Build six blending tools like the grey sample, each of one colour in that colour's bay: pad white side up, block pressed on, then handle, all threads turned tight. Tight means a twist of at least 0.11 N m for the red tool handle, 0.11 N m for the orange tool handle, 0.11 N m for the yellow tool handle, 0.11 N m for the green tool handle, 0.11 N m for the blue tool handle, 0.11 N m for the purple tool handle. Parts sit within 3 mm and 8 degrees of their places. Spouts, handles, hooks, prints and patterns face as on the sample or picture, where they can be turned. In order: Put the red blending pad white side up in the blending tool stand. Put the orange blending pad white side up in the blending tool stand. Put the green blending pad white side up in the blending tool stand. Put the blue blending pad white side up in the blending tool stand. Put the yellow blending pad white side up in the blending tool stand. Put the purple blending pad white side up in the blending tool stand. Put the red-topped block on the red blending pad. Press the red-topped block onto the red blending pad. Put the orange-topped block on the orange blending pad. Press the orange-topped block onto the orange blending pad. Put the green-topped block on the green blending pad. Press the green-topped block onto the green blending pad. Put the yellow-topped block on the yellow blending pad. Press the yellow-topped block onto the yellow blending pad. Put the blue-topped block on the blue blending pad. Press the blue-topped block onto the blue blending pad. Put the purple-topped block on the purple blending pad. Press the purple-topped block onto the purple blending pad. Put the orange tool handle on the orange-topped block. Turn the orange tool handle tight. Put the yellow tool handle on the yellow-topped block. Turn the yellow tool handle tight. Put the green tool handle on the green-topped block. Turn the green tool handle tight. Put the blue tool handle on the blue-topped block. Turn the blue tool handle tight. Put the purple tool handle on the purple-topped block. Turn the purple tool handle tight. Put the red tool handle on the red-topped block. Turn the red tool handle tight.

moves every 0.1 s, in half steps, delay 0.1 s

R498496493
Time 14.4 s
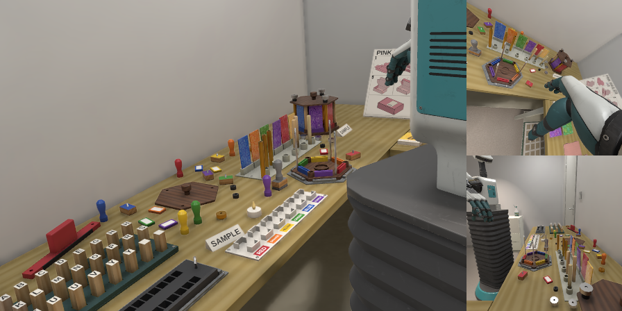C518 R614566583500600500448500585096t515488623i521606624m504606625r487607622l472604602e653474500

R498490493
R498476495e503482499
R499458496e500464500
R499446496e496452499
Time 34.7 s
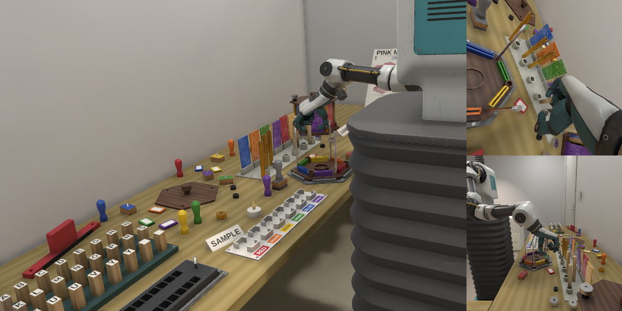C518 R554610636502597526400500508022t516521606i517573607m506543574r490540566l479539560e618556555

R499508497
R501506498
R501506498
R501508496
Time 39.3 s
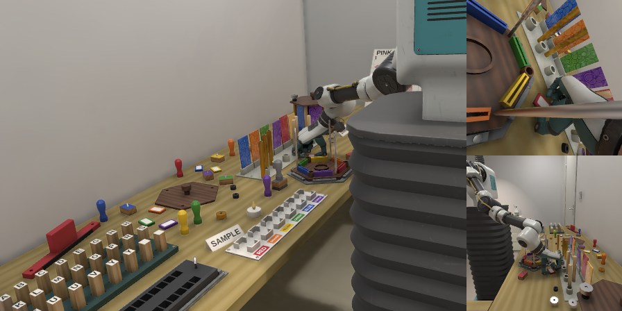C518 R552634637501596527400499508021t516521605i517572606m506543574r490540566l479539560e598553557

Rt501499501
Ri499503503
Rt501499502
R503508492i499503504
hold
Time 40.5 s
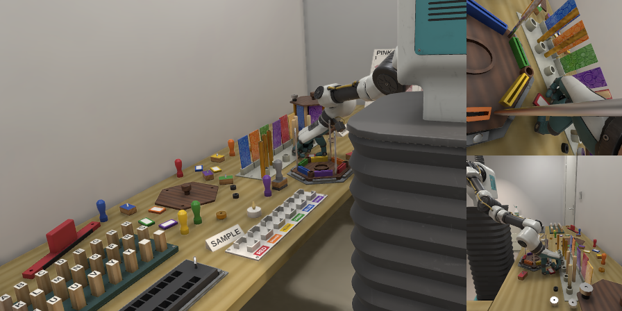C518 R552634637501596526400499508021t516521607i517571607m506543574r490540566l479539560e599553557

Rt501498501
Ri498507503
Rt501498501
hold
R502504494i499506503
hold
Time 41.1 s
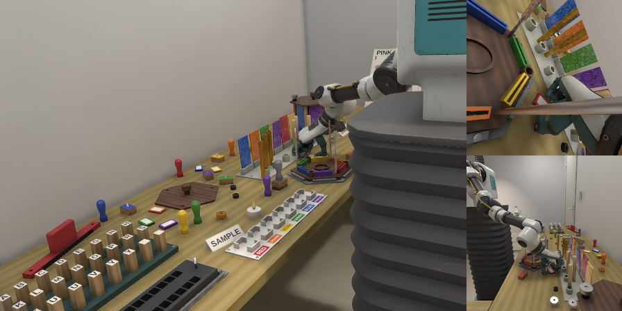C518 R552634637501596526400499508022t517521607i516573608m506543574r490540566l479539560e599553557

R502502494
Ri499506503
hold
hold
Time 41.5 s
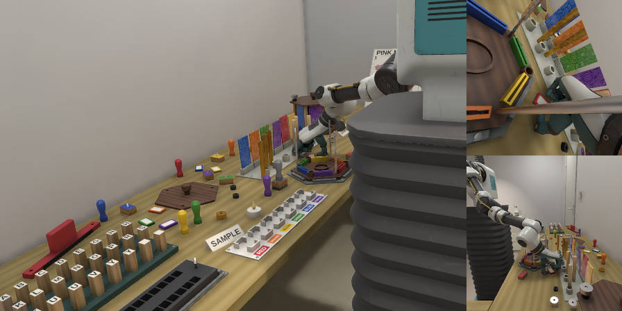C518 R552634637501596526400499508023t517520607i516574608m506543574r490540566l479539560e600554557

R500502494t500499500i499505503
R500500494
R502500488i499504502
R503500484t499501499
R503504484499500497500
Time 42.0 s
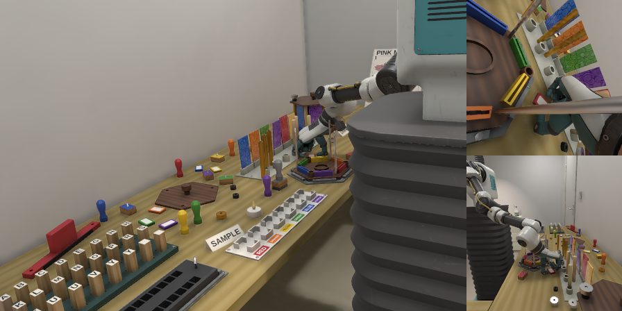C518 R553633637501596526400499508025t517520607i516576609m506543574r490540566l479539560e602556555

R502508488i500501501
Ri500499501
R503508491i500499500
Ri500498500
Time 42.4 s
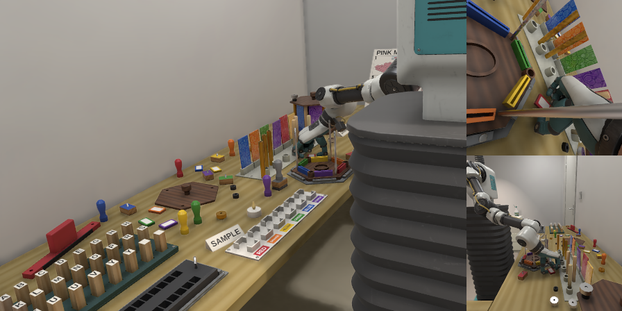C518 R552633636501596526400499508024t516521606i516576609m506543574r490540566l479539560e602556555

hold
Rt501503500i501495500
R505504491i501495500
Ri500495500
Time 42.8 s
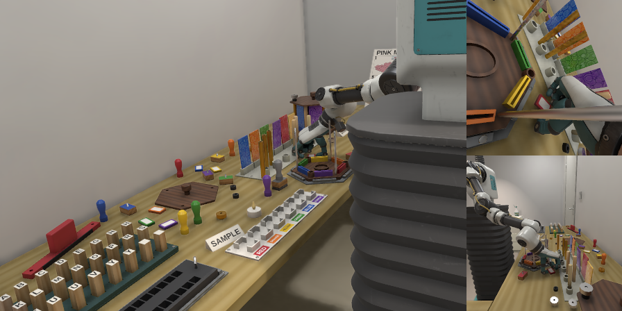C518 R552634636501597526400499508021t517523606i516573607m506543574r490540566l479539560e602556555

Rt500501500i501495500
Rt500502500i501495500
Rt500502500
Rt500503500i500496501
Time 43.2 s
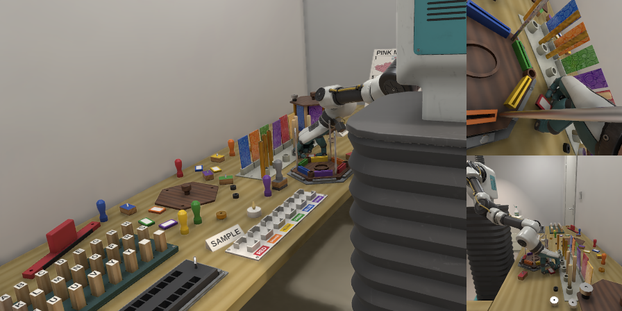C518 R552634636502597526400499508016t517525606i517569607m506543574r490540566l479539560e602556555

Ri500496501
Rt500503500i500496501
Rt500498500i500500501
Rt500501499i500498499m500500498r500500498l500500499
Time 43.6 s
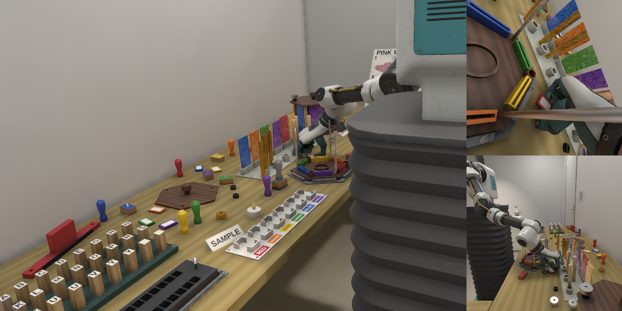C518 R552634636502597526400500508013t517526606i517567607m506543574r490540566l479539560e602556555

R506500496m500500497r500500497l501500497
Rt500503499m500500497
Ri500498501m500500497r500500497l501500497
Rm500500497r500500497
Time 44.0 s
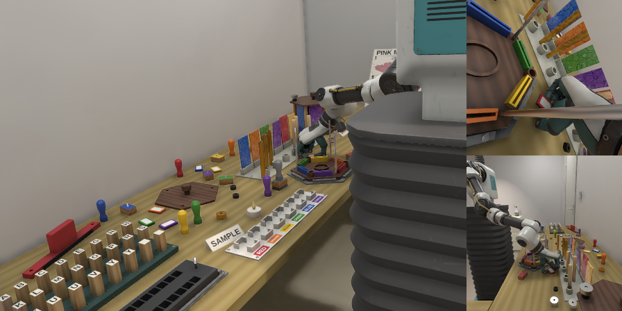C518 R553634636502597526400500508013t517527606i518566606m506543571r490540563l479539557e602556555

Rm500500497l500501498
R504482495i500497500m500500497r500501498
R504456495
R501420496l500501499
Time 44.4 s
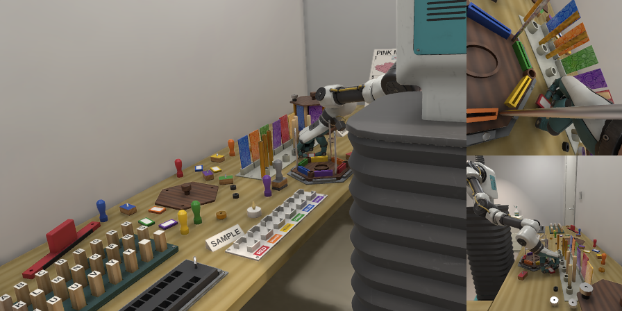C518 R553632635502597526400500508012t517528606i517566607m506544567r490540560l479540555e603557554

R501394496r499501499
R501382496m500500501
R499380496r500501500l500500501
R498390476500498500500
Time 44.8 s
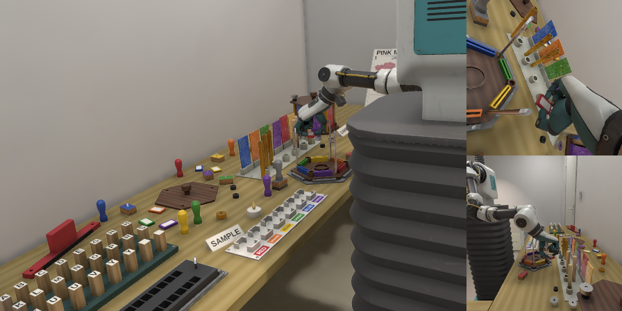C518 R553608635502596526400500508012t517528606i517565607m506543567r490541560l478541554e618556555

R496408446500494500500
R495430413498492499500
R493452395498492499500t501502500i501496499l501500499
R492472385500490500500m500500499
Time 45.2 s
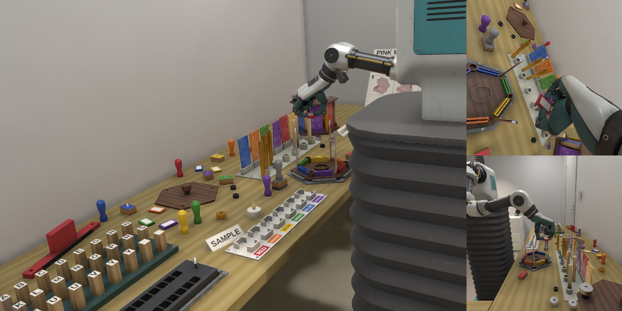C518 R552594623502597526400501504012t517528606i517565607m506544568r490542560l478541555e629554555

R493488383499490502500r500500499
R491496382497490501500t500503499
R490500384498490499500
R490502384498490499500
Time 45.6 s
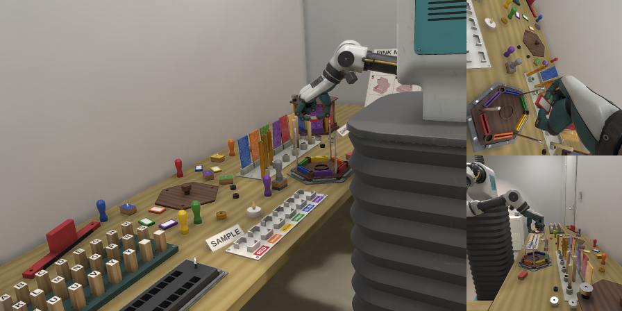C518 R550591595499597526400500496011t518528607i518564607m506544567r490542559l479541554e642557546

R490502384500490500500
R490516386500490500500
R490536390498490499500
R491552395498490499500t500502499i500498499
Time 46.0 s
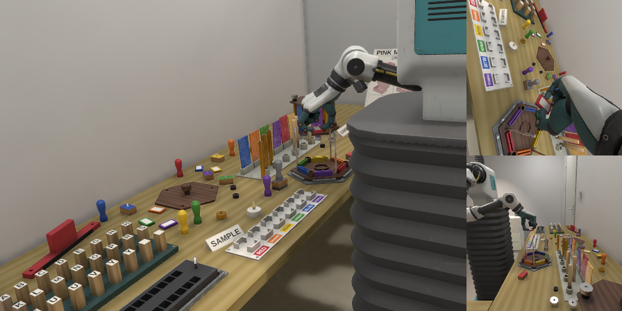C518 R548595572497597526401500489011t518528607i518564607m506544567r490542559l479541554e640569528

R492554397500490500500
R492548408500492500500m500500501r500500501l500500501
R492540423500494500500
R495526449
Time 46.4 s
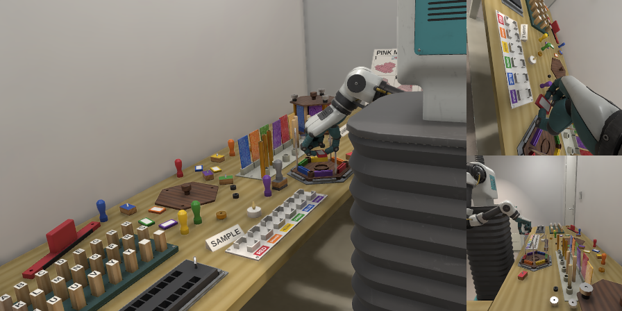C518 R547606553495596526401500483011t518528607i518565607m506543567r490542560l479541554e631579499

R497510478
hold
hold
hold
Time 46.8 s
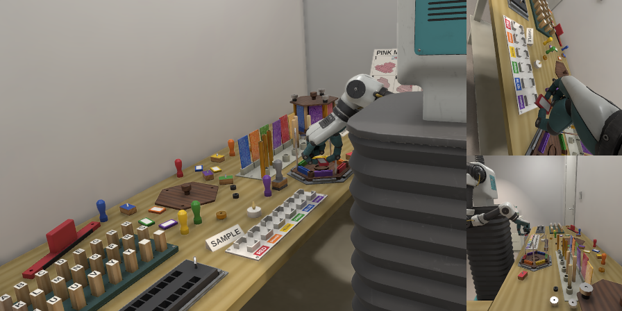C518 R547607550495597526401500483011t518528607i518565607m506544568r490542560l479541555e630579494

R496498499
R494500498
R494500500
hold
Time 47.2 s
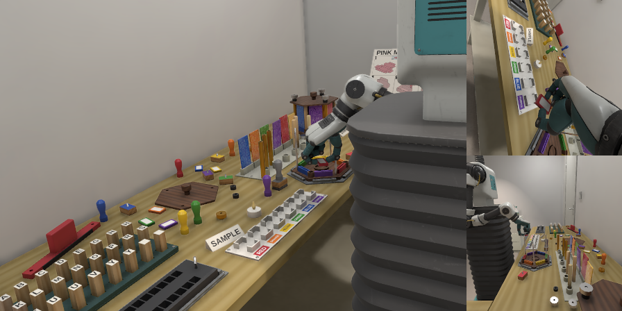C518 R547608550495597526401500483011t518528607i518565607m506544568r490542560l479541555e629579494

hold
hold
B500500501
B500500508
B500500518
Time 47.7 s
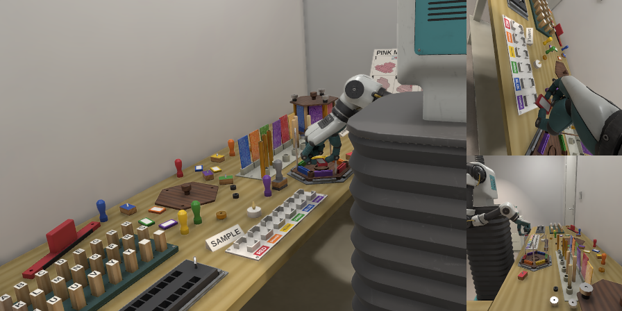C518 R546608550495597526402500482011t518528607i518565607m506544568r490542560l479541555e629579495

B500500530
B500500542
B501500552
B501501561
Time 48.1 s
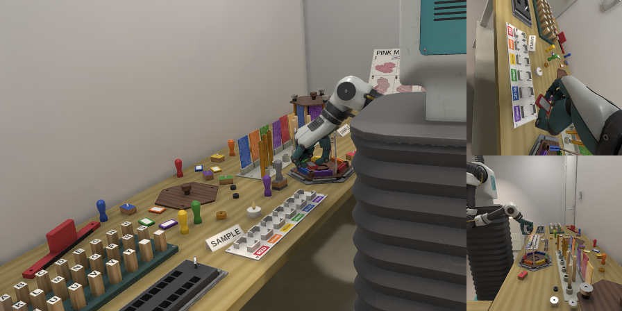C518 R535608545492597525404500471011t518528607i518565607m506544568r490542560l479541555e624579499

B501501568
B500500573
B500500577
B500500580
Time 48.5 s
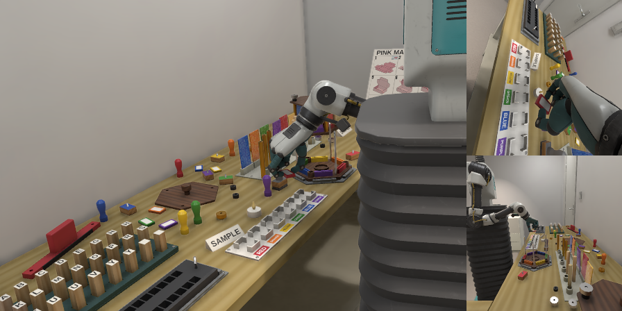C518 R518608532487597523413500451011t518528607i518565607m506544568r490542560l479541555e614579506

B501501581
B501501579
B501500576
B500500571
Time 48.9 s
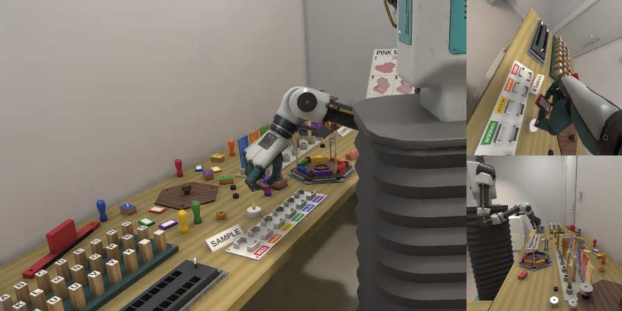C518 R504608516483597520424500435011t518528607i518565607m506544568r490542560l479541555e605579509

B500500564
R501498498500498500500 B501500556
B501500546
B500501536
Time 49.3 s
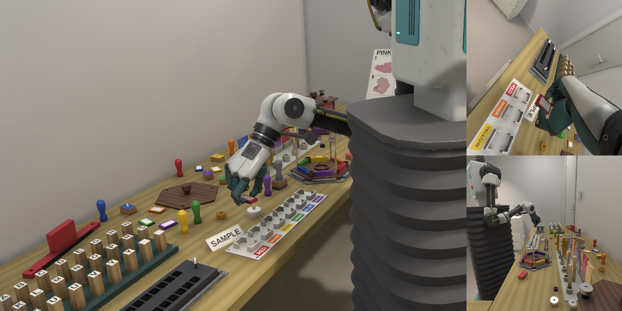C518 R494608498479597516439500420011t518528607i518565607m506544568r490542560l479541555e592579512

B500500525
B500500513
hold
R500498500
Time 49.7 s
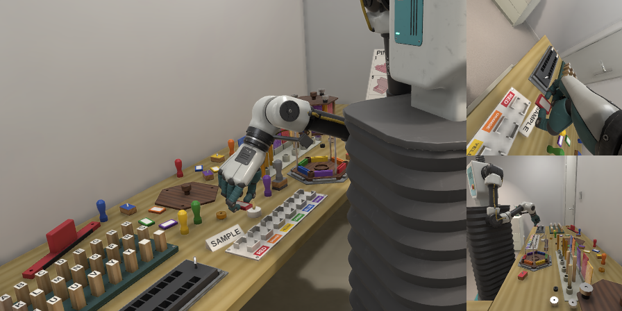C518 R492608494479597515443500418011t518528607i518565607m506544568r490542560l479541555e590579513

hold
hold
hold
R499504497
R499518497e501516504
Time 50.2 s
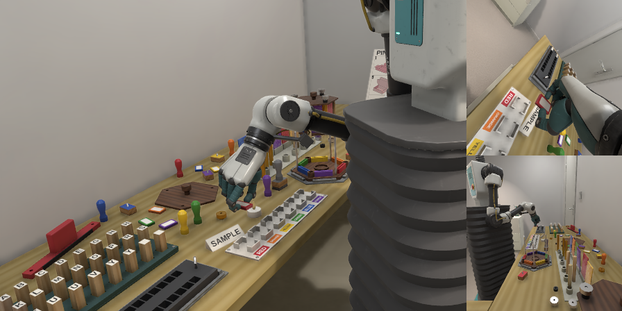C518 R492608494479597515443500418011t518528607i518565607m506544568r490542560l479541555e590579513

R501534498e501534504
R501550498e501548504
R501550498e501548504
R499546497e501546504
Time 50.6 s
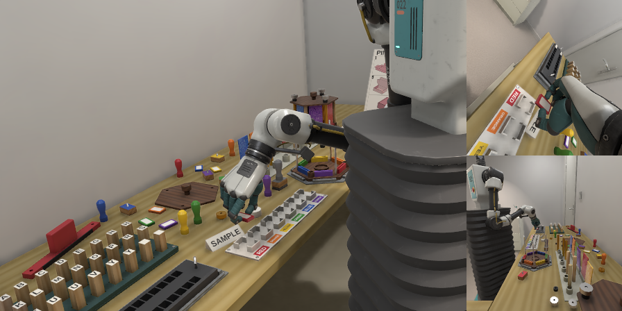C518 R492617494479597515443500418011t518528607i518565607m506544568r490542560l479541555e590584513

R499538497e498544506
R499522497e494542506
R499506497t499501499
hold
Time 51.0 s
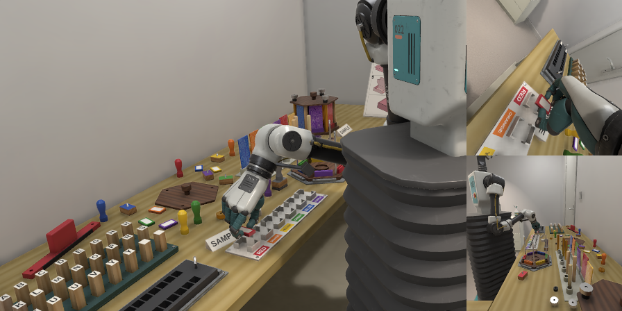C518 R492624494479597515443500418011t517528607i518565607m506544568r490542560l479541555e590596513

hold
hold
hold
R499504496
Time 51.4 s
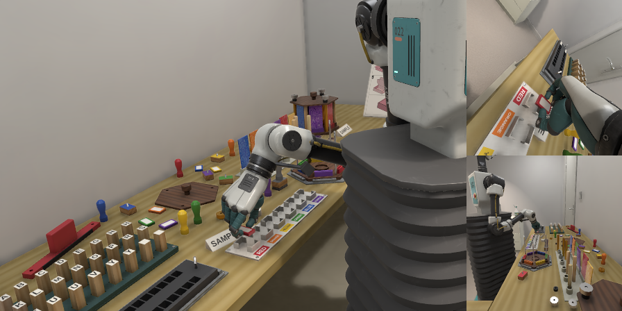C518 R492624494479597515443500418011t517528607i518565607m506544568r490542560l479541555e590595513

R501508492
R501512492
R499514496
R501510498
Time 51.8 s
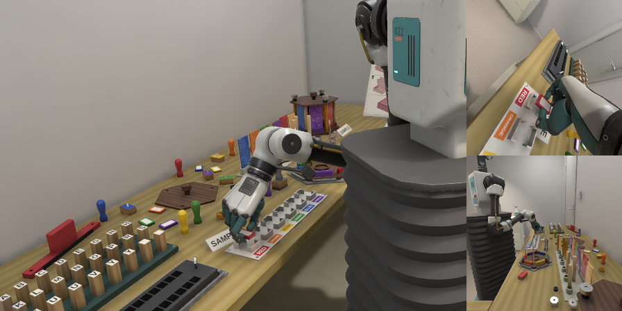C518 R492626493479597515443500418011t517528607i518565607m506544568r490542560l479541555e590595511

R501506498
hold
R499500497
hold
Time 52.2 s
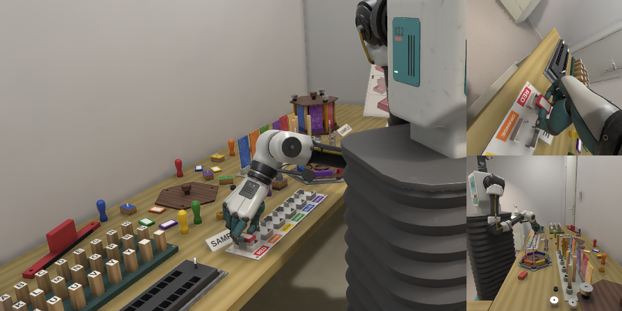C518 R492627493479597515443500418011t517528607i518565607m506544568r490542560l479541555e591595511

hold
R501500498500494500500
R503504497500490500500
R503510499
R503512499
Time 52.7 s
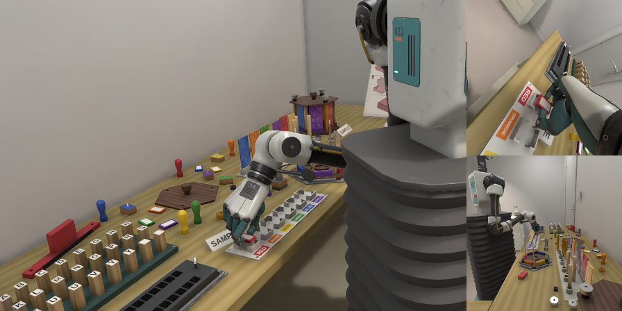C518 R492628493478597514447500415011t517528607i518565607m506544568r490542560l479541555e591595513

R501516498
R501516498
R499512497
R499508497
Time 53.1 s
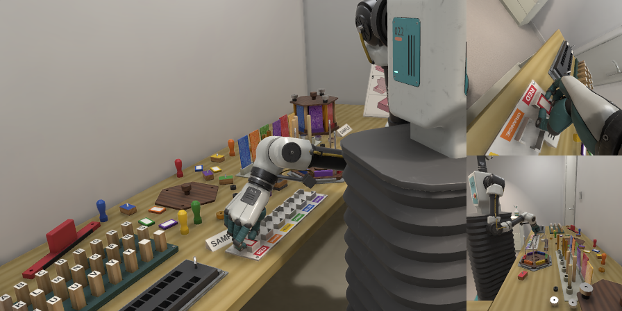C518 R493632493478597514447500415011t517528607i518565607m506544568r490542560l479541555e591595513

hold
hold
hold
Ri500499500
R501498498500502500500t501500500i500499500
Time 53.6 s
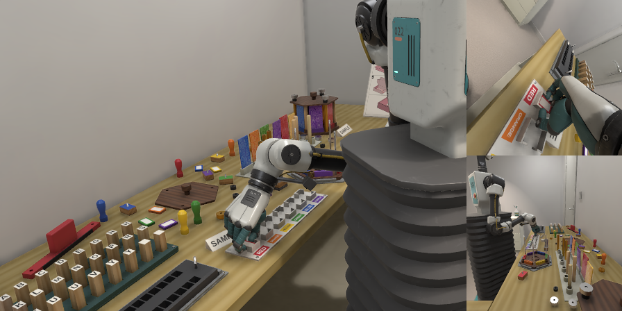C518 R492632493478597514447500415011t517528607i518565607m506544568r490542560l479541555e591595513

Rt500498500i500502500
R499494497t500495501i500504499
R499488497t499492501i499507500m500500502r500500501l500499501
R499480497t499494500i499506500m500500504r500499503l500500502
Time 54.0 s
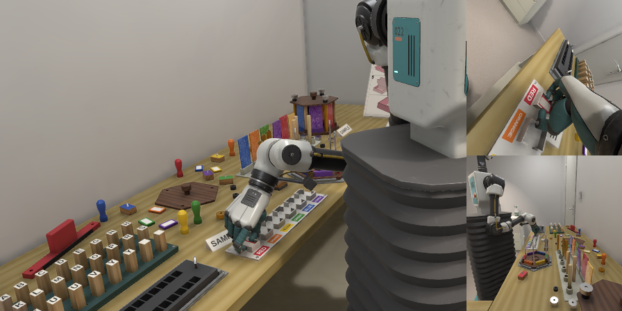C518 R492632493478597514446500416016t517525607i517568607m506544568r490542560l479541555e592595512

R501470498t499497499m500500505r500498503l500500502
R501464498t500500499m500500504r500499503l500500502
R499468497l500500502
R499476497r500500502
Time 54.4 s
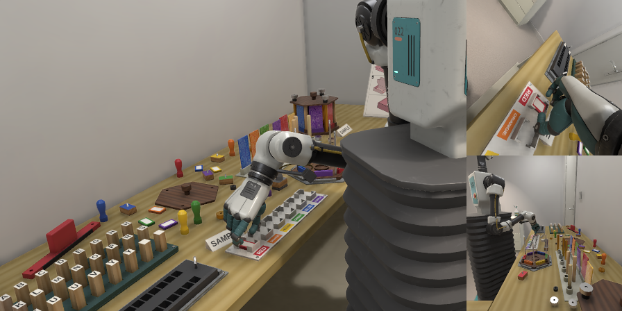C518 R493626493478597514446500416023t516520607i517573607m506543573r491540564l478540557e590595513

Rm500500501l500500501
R501494498l501499501
Rl501499501
hold
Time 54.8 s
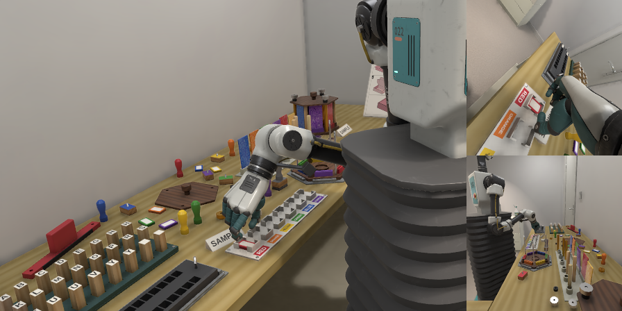C518 R493624493478597514446500416023t516520607i517573607m506543574r491540565l479540559e590595513

hold
hold
R478492520499514497500t499493503i499507503
R455484541498530495500
R436476560496544494500
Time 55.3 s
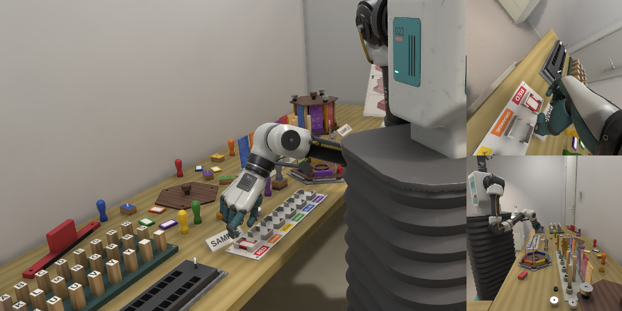C518 R489622497481597515438500422030t516515609i516578610m506543574r491540566l479539559e586595518

R426470569494552494500
R423468574493554495500
R422468576493556495500
R424472575493556495500
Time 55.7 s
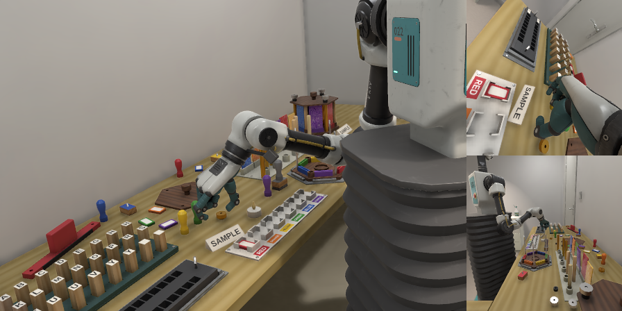C518 R473617513492599515413500451033t516513610i516580610m506543574r491540566l479539559e572591532

R424476575492556497500
R424484577492556497500
R421494578492558499500
R423500579492558499500
